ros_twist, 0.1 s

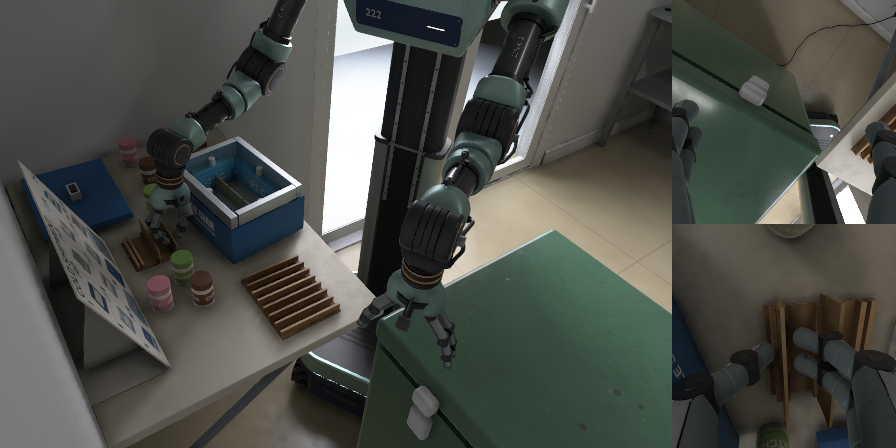R 497 -385 902, 11 -6 -99, 86 -49 12, 15, tips 0 -16 146, 12 15 147, -12 16 147. L 656 238 1086, 0 0 -100, 0 -100 0, 126, tips 0 75 145, 12 -74 147, -12 -74 147. Base. Camera 1221 328 1806, -70 -28 -66, -43 90 7

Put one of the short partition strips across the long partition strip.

right_twist: {linear: {x: 0.000, y: 0.004, z: -0.023}, angular: {x: 0.00, y: 0.00, z: 0.00}}
right_gripper: {position: 0.005}
right_thumb: {thumb_x: 0.000, thumb_y: 0.000, thumb_z: 0.000}
right_index: {index_x: 0.000, index_y: 0.000, index_z: 0.000}
right_middle: {middle_x: 0.000, middle_y: 0.000, middle_z: 0.000}
left_twist: {linear: {x: 0.000, y: 0.000, z: 0.000}, angular: {x: 0.00, y: 0.00, z: 0.00}}
left_gripper: {position: 0.126}
left_thumb: {thumb_x: 0.000, thumb_y: 0.000, thumb_z: 0.000}
left_index: {index_x: 0.000, index_y: 0.000, index_z: 0.000}
left_middle: {middle_x: 0.000, middle_y: 0.000, middle_z: 0.000}
cmd_vel: {linear: {x: 0.000, y: 0.000}, angular: {z: 0.00}}
